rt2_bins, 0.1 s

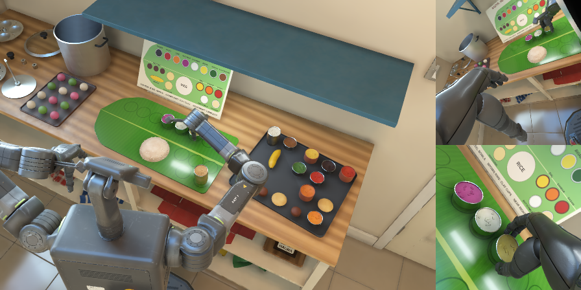R 657 -126 34, 1 0 -100, 100 6 1, 56, tips 14 10 124, 24 80 126, 6 81 125, -10 43 56, -22 42 51. L 225 158 324, 0 0 -100, -100 0 0, 96, tips 15 12 123, 21 -106 124, 4 -106 125, -13 -107 122, -28 -104 102. Base. Camera -357 -304 1307, 60 5 -80, 11 -99 3

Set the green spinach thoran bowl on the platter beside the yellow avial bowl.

0 128 128 128 128 128 128 77 128 128 128 128 128 128 128 128 128 128 127 129 128 128 129 128 128 128 128 128 128 0 128 128 128 128 128 128 128 128 128 128 128 128 128 128 128 128 128 128
